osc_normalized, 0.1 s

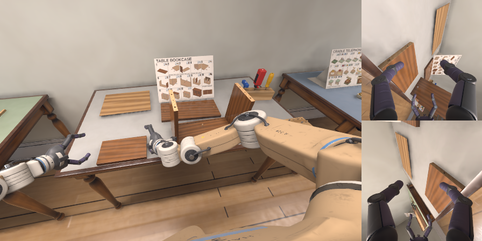R 550 -67 111, 85 17 -50, -52 13 -84, 80, tips 0 -49 146, 0 47 146. L 619 207 111, 67 -56 -49, 51 -13 85, 79, tips 0 48 146, 0 -48 147. Base. Head -24 44. Camera 95 -32 640, 65 -29 -70, -41 -91 0

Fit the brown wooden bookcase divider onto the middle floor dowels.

[0.002, 0.009, -0.059, 0.000, 0.000, 0.000, -0.26, 0.000, 0.000, 0.000, 0.000, 0.000, 0.000, 0.000, -0.010, -0.056, 0.000, 0.000, 0.000, -0.26, 0.000, 0.000, 0.000, 0.000, 0.000, 0.000, 0.000, 0.000, 0.000, 0.000, 0.000]
